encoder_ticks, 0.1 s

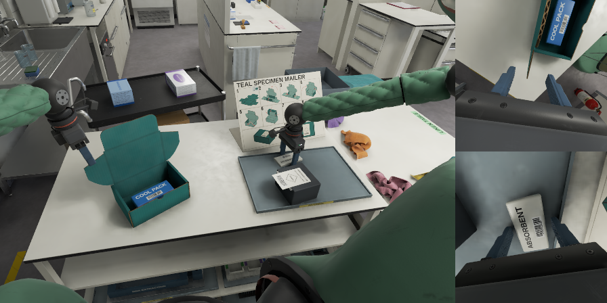R joints 86 52 -115 96 84 -62 -46, 774 -363 23, 0 0 -100, 100 2 0, 74. L joints 95 58 -104 99 96 -73 -35, 804 358 233, 4 -15 -99, -96 -27 0, 60. Torso joints 821. Base. Camera 43 235 774, 72 -31 -62, -39 -92 2
3032,2642,738,3135,3006,1341,1527,74,3129,2709,869,3179,3138,1223,1653,60,821,0,0,2048

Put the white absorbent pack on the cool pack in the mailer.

3032,2642,739,3135,3007,1339,1532,55,3129,2709,869,3178,3138,1223,1653,60,821,0,0,2048
